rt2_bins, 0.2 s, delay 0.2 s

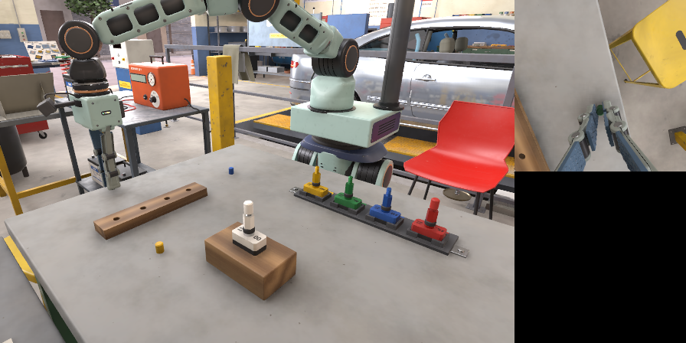R 668 -161 912, 0 0 -100, 0 -100 0, 11. Base. Camera 917 512 1201, -67 -63 -39, -68 73 -1

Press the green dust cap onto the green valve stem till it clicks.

0 115 148 147 128 128 128 255 128 128 128
